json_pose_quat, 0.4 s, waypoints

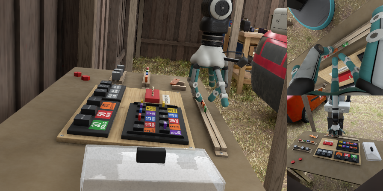R 390 80 907, 0 1 -100, 100 -5 0, 21, tips 0 -18 147, 112 -36 129, 11 15 147, -11 15 146, -112 -37 129. Base. Camera 592 1028 1153, -3 -96 -26, -100 0 8
{"arm": {"position": [0.390, 0.080, 0.907], "rotation": [0.002, -0.723, -0.691, -0.002], "gripper": 0.021, "thumb": [0.000, -0.018, 0.147], "index": [0.112, -0.036, 0.129], "middle": [0.011, 0.015, 0.147], "ring": [-0.011, 0.015, 0.146], "little": [-0.112, -0.037, 0.129]}, "base": [0.000, 0.000, 0.000]}

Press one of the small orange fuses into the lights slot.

{"arm": {"position": [0.390, 0.080, 0.891], "rotation": [0.001, -0.723, -0.691, 0.000], "thumb": [0.000, -0.018, 0.146], "index": [0.113, -0.036, 0.129], "middle": [0.010, 0.014, 0.146]}}
